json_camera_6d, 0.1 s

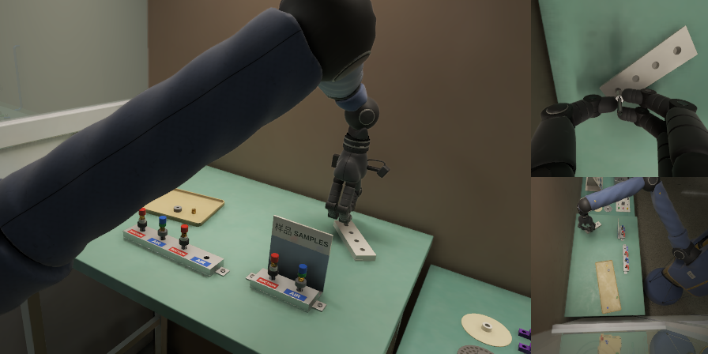R 194 99 1049, -9 92 37, -51 28 -81, 2, tips 0 -14 159, 15 12 160, -15 8 159. Base. Camera 501, 9 -92 -37
{"arm": {"position": [0.194, 0.099, 1.049], "rotation": [0.857, 0.263, -0.444, -0.508, 0.281, -0.814], "gripper": 0.002, "thumb": [0.000, -0.014, 0.159], "index": [0.015, 0.012, 0.160], "middle": [-0.015, 0.008, 0.159]}, "base": [0.000, 0.000, 0.000]}

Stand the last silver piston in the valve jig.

{"arm": {"position": [0.165, 0.089, 1.026], "rotation": [0.857, 0.263, -0.442, -0.507, 0.281, -0.815], "gripper": 0.000, "thumb": [0.000, -0.012, 0.157], "index": [0.015, 0.008, 0.158], "middle": [-0.015, 0.008, 0.159]}, "base": [0.000, 0.000, 0.000]}
